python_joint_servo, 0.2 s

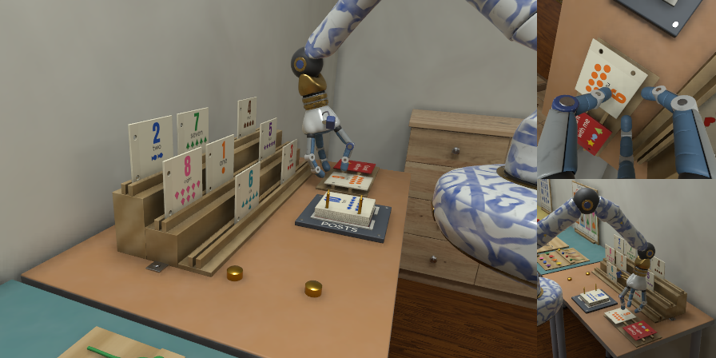R joints 27 47 8 93 -15 58 -11, 455 -186 43, -31 -1 -95, 95 0 -31, 49, tips 0 -33 146, 28 16 147, -28 16 147. Torso joints 498. Base. Camera 277 701 301, 34 -89 -31, -93 -37 5
arm.servo_j([0.475, 0.813, 0.144, 1.629, -0.258, 1.014, -0.191])
arm.gripper.move(0.049)
arm.move_thumb(0.000, -0.033, 0.146)
arm.move_index(0.028, 0.016, 0.147)
arm.move_middle(-0.028, 0.016, 0.147)
torso.move(0.498)
base.move(0.000, 0.000, 0.000)

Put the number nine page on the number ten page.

arm.servo_j([0.563, 0.673, 0.171, 1.876, -0.242, 0.734, -0.239])
arm.gripper.move(0.073)
arm.move_thumb(0.000, -0.047, 0.146)
arm.move_index(0.040, 0.023, 0.147)
arm.move_middle(-0.040, 0.023, 0.147)
